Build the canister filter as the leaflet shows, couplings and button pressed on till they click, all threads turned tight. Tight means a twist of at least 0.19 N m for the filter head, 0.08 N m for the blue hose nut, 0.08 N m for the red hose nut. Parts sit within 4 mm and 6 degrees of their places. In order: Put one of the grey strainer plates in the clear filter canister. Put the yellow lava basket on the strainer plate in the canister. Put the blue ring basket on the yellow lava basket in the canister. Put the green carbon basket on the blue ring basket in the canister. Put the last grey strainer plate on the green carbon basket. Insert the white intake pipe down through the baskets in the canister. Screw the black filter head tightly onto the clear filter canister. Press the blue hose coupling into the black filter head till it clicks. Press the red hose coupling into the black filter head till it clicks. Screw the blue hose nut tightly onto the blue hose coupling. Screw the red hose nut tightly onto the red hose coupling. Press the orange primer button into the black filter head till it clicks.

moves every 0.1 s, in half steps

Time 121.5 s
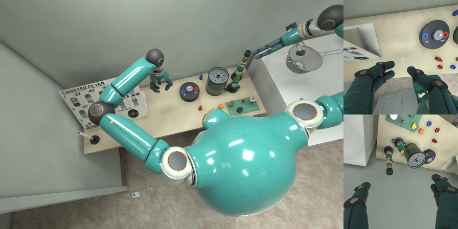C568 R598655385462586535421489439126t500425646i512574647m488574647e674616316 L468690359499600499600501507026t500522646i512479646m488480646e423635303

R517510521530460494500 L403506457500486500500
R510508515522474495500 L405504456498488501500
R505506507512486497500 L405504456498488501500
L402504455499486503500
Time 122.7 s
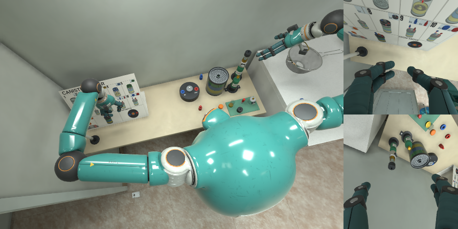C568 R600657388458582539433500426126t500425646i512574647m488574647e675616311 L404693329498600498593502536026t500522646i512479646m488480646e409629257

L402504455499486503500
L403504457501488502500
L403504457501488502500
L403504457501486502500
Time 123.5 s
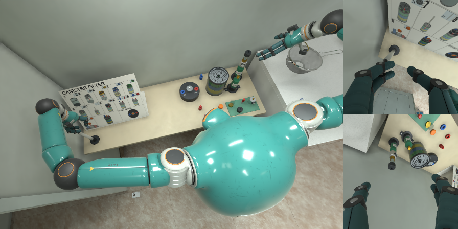C568 R600657388458582539433500426126t500425646i512574647m488574647e675616311 L362695310497600498584503554026t500522646i512479646m488480646e409630251

L435504472499492503500
L455502479501494502500
L477500490501496502500
L492500497
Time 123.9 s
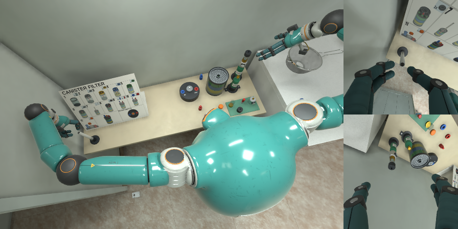C568 R600657388458582539433500426126t500425646i512574647m488574647e675616311 L354696306496600498582504557026t500522646i512479646m488480646e409633254

hold
hold
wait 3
L505518502e500498500
L508536503
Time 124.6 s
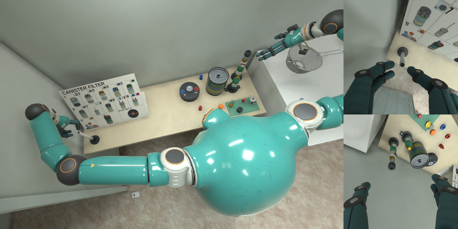C568 R600657388458582539433500426126t500425646i512574647m488574647e675616311 L354697306496600498582505557026t500522646i512479646m488480646e409632254

L507540501
L504534500
L502528499
L500520500
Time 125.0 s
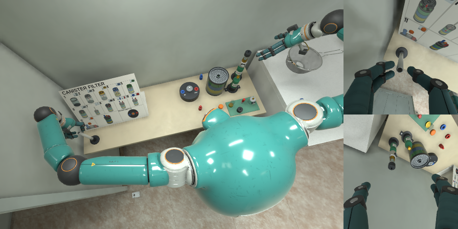C568 R600657388458582539433500426126t500425646i512574647m488574647e675616311 L355705306496600498582505557026t500522646i512479646m488480646e409634254

L500510500
hold
L500500500
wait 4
L500478500
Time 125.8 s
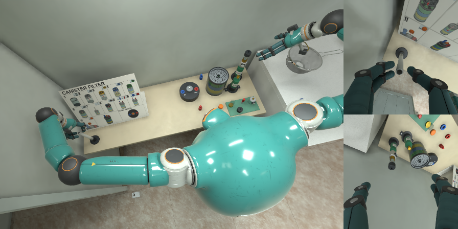C568 R600657388458582539433500426126t500425646i512574647m488574647e675616311 L355706306496600498582505557026t500522646i512479646m488480646e409635254

L499458498
L499452498
L497458499499502498500
L497474499
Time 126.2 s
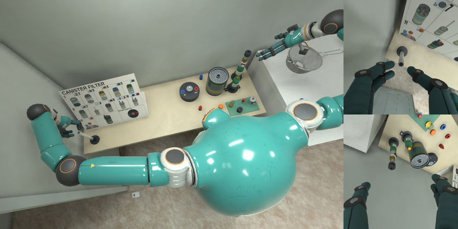C568 R600657388458582539433500426126t500425646i512574647m488574647e675616311 L355696306496600498582504557026t500522646i512479646m488480646e409632253

hold
hold
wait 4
L502520499
L503536501
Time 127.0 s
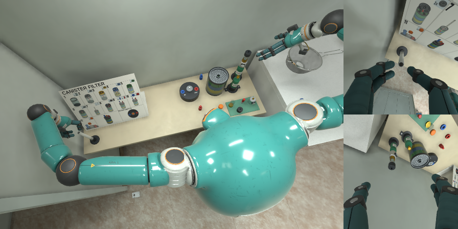C568 R600657388458582539433500426126t500425646i512574647m488574647e675616311 L355699306497600497582504556026t500522646i512479646m488480646e409632253

L501540502
L501534502
L501526502
L502518499
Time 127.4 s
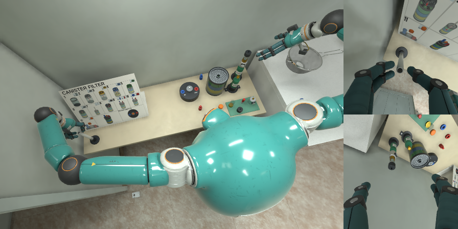C568 R600657388458582539433500426126t500425646i512574647m488574647e675616311 L355705306497600498582504556026t500522646i512479646m488480646e408635254

L500510500
hold
hold
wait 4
L500478500
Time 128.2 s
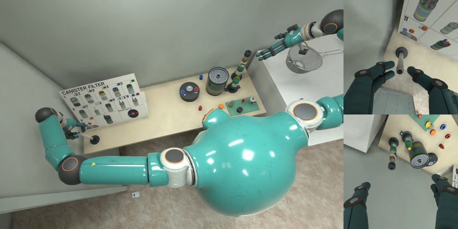C568 R600657388458582539433500426126t500425646i512574647m488574647e675616311 L355706306497600498582504556026t500522646i512479646m488480646e408635254

L500456500
L499450498
L499460498
L499476498
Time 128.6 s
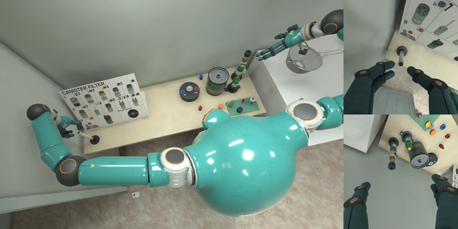C568 R600657388458582539433500426126t500425646i512574647m488574647e675616311 L355696306497600498582504556026t500522646i512479646m488480646e409632253

hold
hold
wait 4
L501518502
L501536504
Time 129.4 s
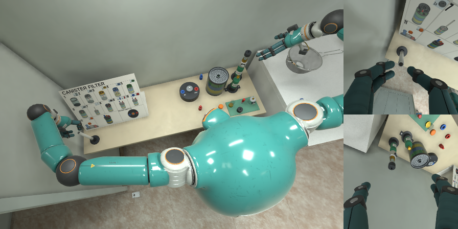C568 R600657388458582539433500426126t500425646i512574647m488574647e675616311 L355698306497600498582504556026t500522646i512479646m488480646e409632253

L501540504
L499534503
L500526500
L500520500
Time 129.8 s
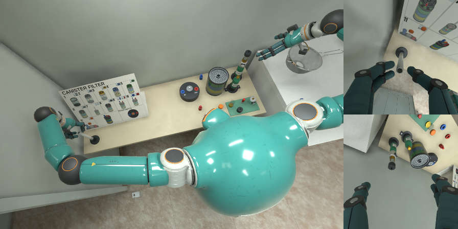C568 R600657388458582539433500426126t500425646i512574647m488574647e675616311 L355705306497600498582504556026t500522646i512479646m488480646e408635254

L500510500
hold
hold
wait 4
L500478500
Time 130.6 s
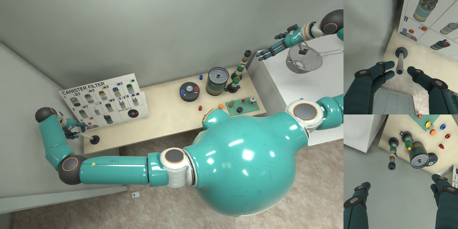C568 R600657388458582539433500426126t500425646i512574647m488574647e675616311 L355706306497600497582504556026t500522646i512479646m488480646e408635254

L500458500
L499452498
L499458498
L499474498
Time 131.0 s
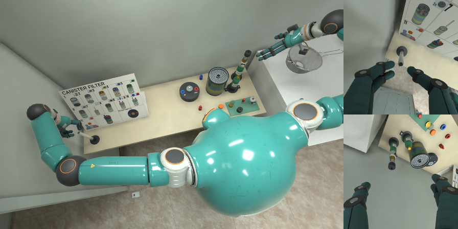C568 R600657388458582539433500426126t500425646i512574647m488574647e675616311 L355696306497600498582504556026t500522646i512479646m488480646e409632253

hold
hold
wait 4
L500520500
L501538502
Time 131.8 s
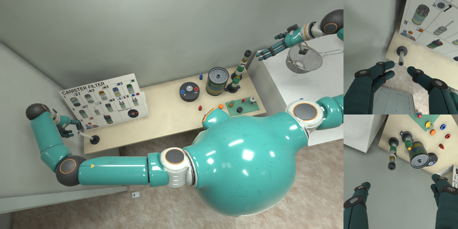C568 R600657388458582539433500426126t500425646i512574647m488574647e675616311 L355697306497600498582504557026t500522646i512479646m488480646e409633253

L501540502
L501532502e500502504
L501526502
L501520502
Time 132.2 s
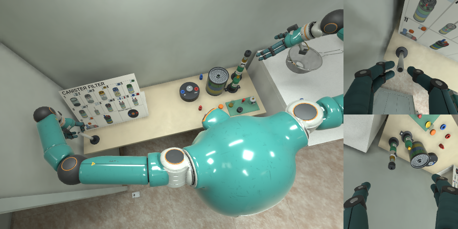C568 R600656388458582539433500426126t500425646i512574647m488574647e675616311 L355704306497600498582504556026t500522646i512479646m488480646e409634254

hold
hold
hold
hold
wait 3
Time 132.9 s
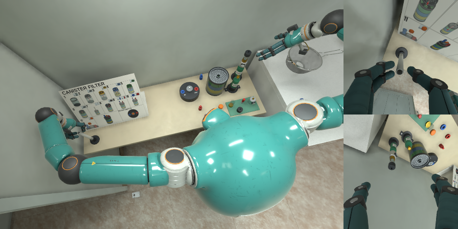C568 R600657388458582539433500426126t500425646i512574647m488574647e675616311 L355706306497600498582504556026t500522646i512479646m488480646e409635254

L499478498
L499458498
L499452498
L499458498
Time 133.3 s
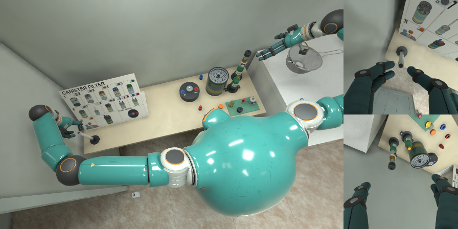C568 R600657388458582539433500426126t500425646i512574647m488574647e675616311 L355698306497600498582504556026t500522646i512479646m488480646e409632254

L500474500
L500492500
hold
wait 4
L501520502
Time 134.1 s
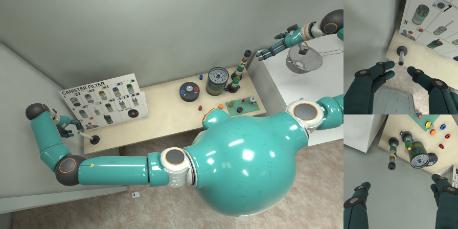C568 R600657388458582539433500426126t500425646i512574647m488574647e675616311 L355696306497600498582504556026t500522646i512479646m488480646e409631253

L501536502
L501540502
L501534502
L500526500
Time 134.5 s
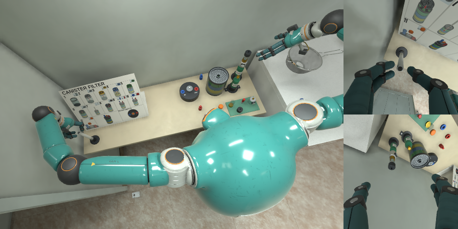C568 R600657388458582539433500426126t500425646i512574647m488574647e675616311 L355703306497600498582504556026t500522646i512479646m488480646e409634254

L500518500
L500510500
hold
hold
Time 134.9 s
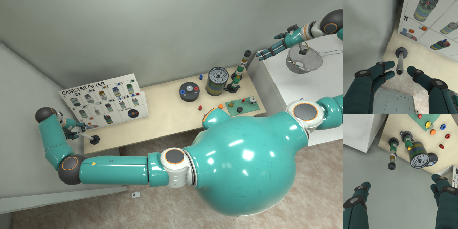C568 R600657388458582539433500426126t500425646i512574647m488574647e675616311 L355706306497600498582504556026t500522646i512479646m488480646e408635254

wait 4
L500478500
L500456500
L499450498
L499460498
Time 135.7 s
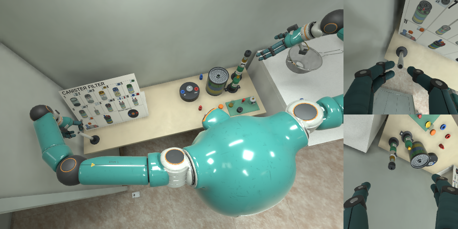C568 R600657388458582539433500426126t500425646i512574647m488574647e675616311 L355699306496600498582504556026t500522646i512479646m488480646e409632254

L499476498
hold
hold
hold
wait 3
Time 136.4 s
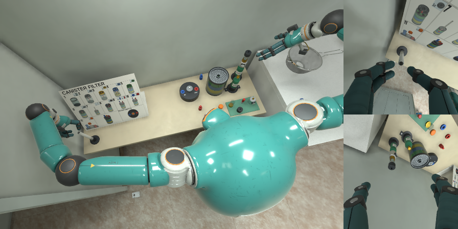C568 R600657388458582539433500426126t500425646i512574647m488574647e675616311 L355696306497600498582504556026t500522646i512479646m488480646e409632253

L501520502
L501538502
L501540502
L501534502
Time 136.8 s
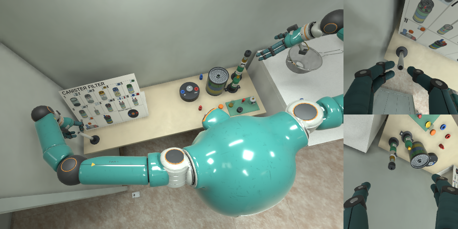C568 R600657388458582539433500426126t500425646i512574647m488574647e675616311 L355702306497600498582504557026t500522646i512479646m488480646e409633254

L501526502
L500520500
L500510500
hold
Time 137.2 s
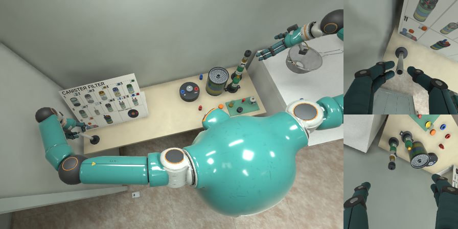C568 R600657388458582539433500426126t500425646i512574647m488574647e675616311 L355706306497600498582504556026t500522646i512479646m488480646e408635254

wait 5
L500502500t500494499i500504500m500504500
hold
Lt500494499m500504500
L500502500t500495500i500504500m500504500
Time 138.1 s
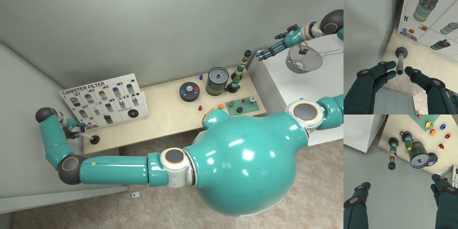C568 R600657388458582539433500426126t500425646i512574647m488574647e675616311 L355706306497600498582504556017t500517645i512483646m488483646e408635254

Lt500496500i500504500m500504500
Lt500496500m500504500
Lt500496500i500504500m500504500
Lt500496500i500504500m500504500
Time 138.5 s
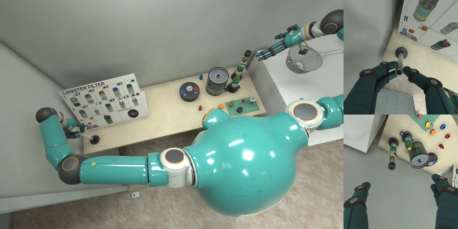C568 R600657388458582539433500426126t500425646i512574647m488574647e675616311 L355706306497600498582504556009t500513645i512487646m488487647e408635254

Lt500501500i500504500m500499500
Li500504500m500499500
L500496500t500495498i500501499m500504498
L500480500t500490497i500503499m500507498
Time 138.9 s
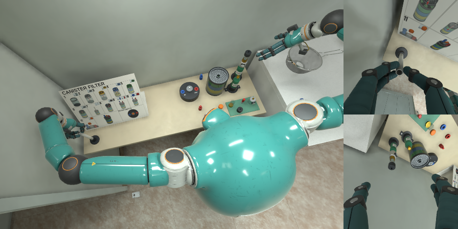C568 R600657388458582539433500426126t500425646i512574647m488574647e675616311 L355706306497600498582504556008t500513645i512489646m488487646e408635254

L504462499t500493498i500500499m500505499
L513444495t500494498i500503499m500505499
L528434489t500494497i500504498m500507497
L548436481i500505498
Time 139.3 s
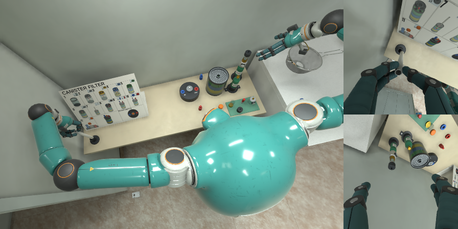C568 R600657388458582539433500426126t500425646i512574647m488574647e675616311 L360693305496600498582504556006t500511645i512489646m488487647e410630250

L567444473t500493497
L569452472
L560458474t500492496i500505498m500508497
L546468481t500491496i500506498m500509497
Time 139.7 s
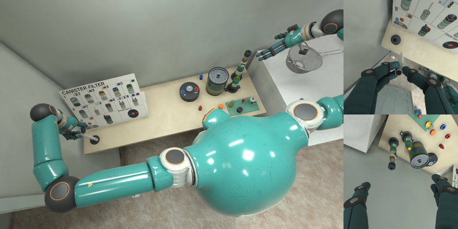C568 R600657388458582539433500426126t500425646i512574647m488574647e675616311 L373683299496600498582505556005t500511645i512489646m488487646e414621237

L532476489t500490496
L517488493m500510497
hold
Lt500494498i500503499m500508498
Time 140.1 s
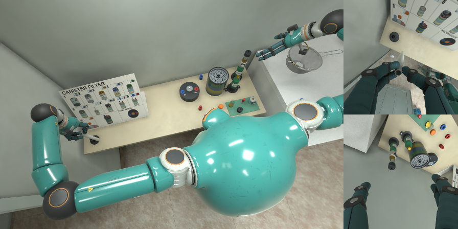C568 R600657388458582539433500426126t500425646i512574647m488574647e675616311 L376681298496600498582504556005t500510645i512490646m488487647e416619234

hold
hold
Lm500507497 B498495496
B495488489
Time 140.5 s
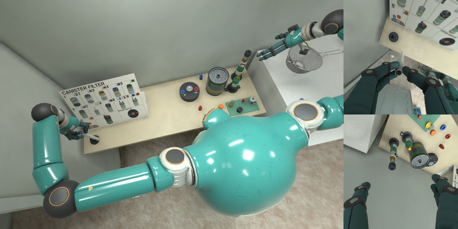C568 R602656388458582539432500427126t500425646i512574647m488574647e676616310 L377681300497600498583504556005t500511645i512490646m488487647e416619234

L504498500 B492480481
B489474476
B488470473
B488470473
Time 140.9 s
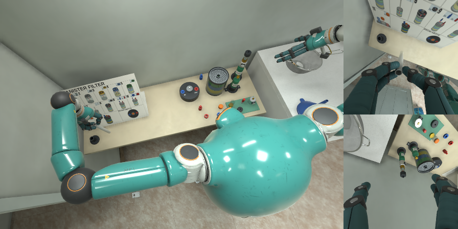C568 R623657383461582542427500432126t500425646i512574647m488574647e689616301 L393681311496600498587504550005t500511645i512490646m488487647e425619243

B489474476
B492480481
B495488488
hold
